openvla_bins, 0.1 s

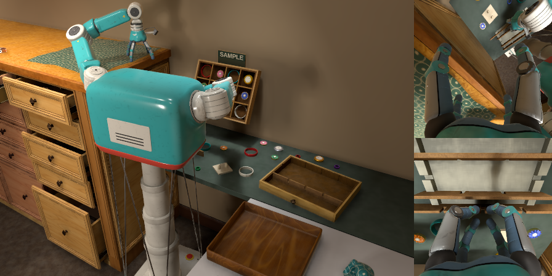R -156 8 1922, 2 87 50, -20 -48 85, 21, tips 0 -17 123, 18 0 123, 0 18 123, -18 0 123. L -330 -407 1838, 2 87 50, 90 20 -38, 126, tips 0 73 123, 73 0 123, 0 -73 123, -73 0 123. Base. Camera 1021, -2 -87 -50

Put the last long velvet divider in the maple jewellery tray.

128 132 130 128 128 128 44 128 128 128 128 128 128 128 128 128 128 128 128 128 128 128 128 128 128 255 128 128 128 128 128 128 128 128 128 128 128 128 128 128 128
